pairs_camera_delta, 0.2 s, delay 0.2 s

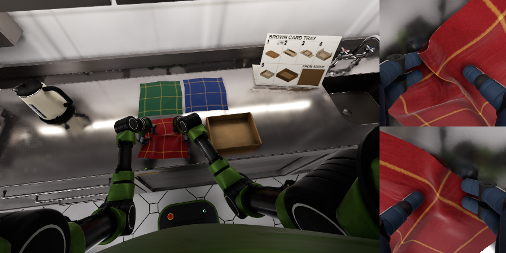R -43 49 951, 0 49 87, 68 64 -36, 45, tips 0 -32 146, 12 30 146, -12 30 146. L -225 58 946, 0 49 87, 58 -71 40, 48, tips 0 34 146, 12 -32 146, -12 -31 146. Base. Camera 873, 0 -48 -88

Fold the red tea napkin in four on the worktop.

R: position x=-2 y=+2 z=+2 rotation rx=-0.1 ry=+0.1 rz=+0.0 grip=-13 thumb thumb_x=+0 thumb_y=+7 thumb_z=+0 index index_x=+0 index_y=-7 index_z=+0 middle middle_x=+0 middle_y=-6 middle_z=+0 | L: position x=+3 y=+2 z=+2 rotation rx=-0.2 ry=+0.0 rz=+0.0 grip=-13 thumb thumb_x=+0 thumb_y=-7 thumb_z=+0 index index_x=+0 index_y=+6 index_z=+0 middle middle_x=+0 middle_y=+6 middle_z=+0 | base forward=+0 left=+0 turn_left=+0.0
